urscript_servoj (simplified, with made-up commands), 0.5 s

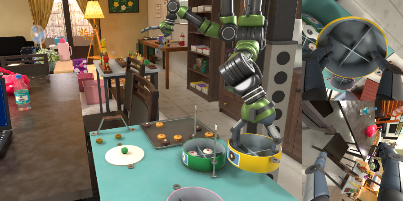R joints 12 -12 135 0 -109 0, 475 -305 1146, 79 -17 -59, 58 -12 80, 126, tips 0 -75 146, 12 74 147, -12 74 147. L joints 64 3 85 -39 -76 -103, 208 632 913, 0 1 -100, -70 71 1, 92, tips 0 55 146, 12 -54 148, -12 -54 148. Torso joints 816. Base. Camera 515 1289 1288, -2 -95 -31, -100 3 -3
right: servoj([0.2099, -0.2175, 2.3558, -0.0013, -1.9003, 0.0016])
right: rq_move(0)
right: set_thumb([0.000, -0.075, 0.146])
right: set_index([0.012, 0.074, 0.147])
right: set_middle([-0.012, 0.074, 0.147])
left: servoj([1.1118, 0.0579, 1.4787, -0.6804, -1.3277, -1.8033])
left: rq_move(70)
left: set_thumb([0.000, 0.055, 0.146])
left: set_index([0.012, -0.054, 0.148])
left: set_middle([-0.012, -0.054, 0.148])
set_torso([0.816])
set_base([0.000, 0.000, 0.0000])

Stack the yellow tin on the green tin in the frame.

left: servoj([0.8496, -0.1409, 1.8814, -0.6913, -1.6133, -1.7734])
left: rq_move(0)
left: set_thumb([0.000, 0.087, 0.135])
left: set_index([0.012, -0.082, 0.138])
left: set_middle([-0.012, -0.082, 0.138])
set_base([0.000, 0.000, -0.0001])
